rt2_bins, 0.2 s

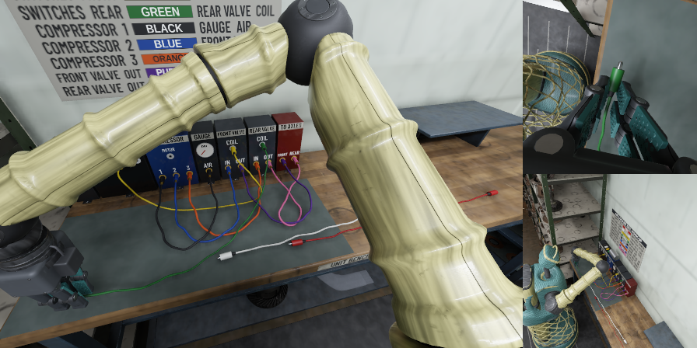R 340 341 60, 0 9 -100, 100 10 0, 13. Head -4 39. Camera 136 -5 499, 78 -5 -62, -7 -100 0

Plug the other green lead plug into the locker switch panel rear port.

0 142 127 156 128 128 106 255 128 128
